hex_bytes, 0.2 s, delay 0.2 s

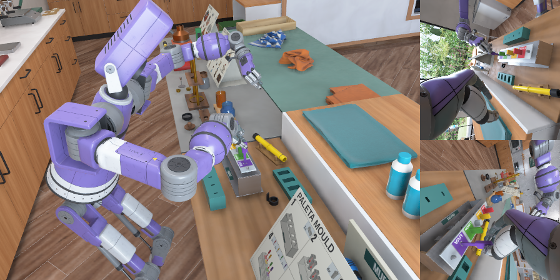R 66 725 1120, 58 80 15, -26 0 97, 7, tips 15 36 124, 23 58 125, 6 58 125, -10 42 58. L 165 634 1449, 63 77 -15, 23 0 97, 16, tips 15 -25 125, 15 -69 125, 6 -43 74, -10 -40 66. Base. Camera 926, -4 53 85, 100 8 0

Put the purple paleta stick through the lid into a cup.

8968048D880880280BFFF800800800800800800800800800800800800800800800800800800D51800800800800800800800800800800800800800800800
